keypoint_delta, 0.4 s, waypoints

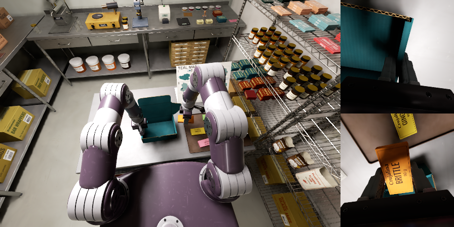R 103 771 476, 0 100 0, -7 0 -100, 53. L -194 854 429, 0 100 0, -99 0 -16, 13. Base. Head -8 56. Camera 901, 0 83 56, 100 0 0

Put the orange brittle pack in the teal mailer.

R366513472487500494515499504 L499500500513500502488500498 B500500500
